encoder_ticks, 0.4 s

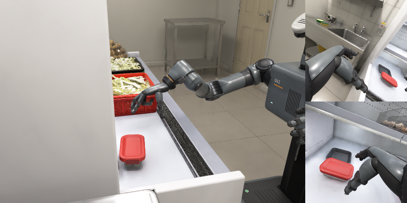R joints 64 21 -34 81 21 -80 67, 748 -23 170, 27 28 -92, 94 -27 19, 96, tips 17 -13 122, 29 105 124, 6 107 125, -13 40 66. L joints 0 58 59 117 -102 87 -114, 444 402 319, 59 -61 -52, -73 -69 -2, 96, tips 17 13 122, 29 -106 124, 6 -107 125, -18 -107 121. Torso joints 391. Camera 939 886 622, -21 -89 -40, -97 23 0
2775,2285,1667,2972,2282,1132,2814,96,17,-13,122,29,105,124,6,107,125,-13,40,66,2050,2710,2715,3378,891,3032,745,96,17,13,122,29,-106,124,6,-107,125,-18,-107,121,391

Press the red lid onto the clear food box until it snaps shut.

2713,2326,1685,3133,2235,1050,2841,96,17,-12,122,29,107,124,6,107,125,-13,41,66,2049,2711,2715,3379,890,3032,746,96,17,13,122,29,-106,124,6,-107,125,-18,-107,121,391
